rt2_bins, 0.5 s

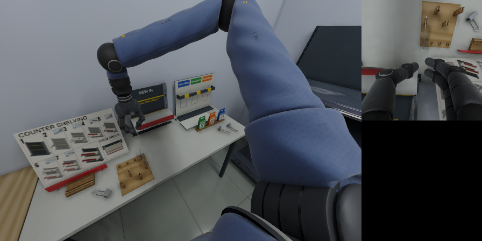R 689 -59 223, 8 1 -100, -4 100 1, 13, tips 0 -19 176, 15 17 178, -15 17 178. Base. Camera 132 -46 656, 69 -38 -61, -48 -88 0

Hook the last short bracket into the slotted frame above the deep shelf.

0 81 133 56 125 126 128 233 128 128 128 128 128 128 128 128 128 128 128 128
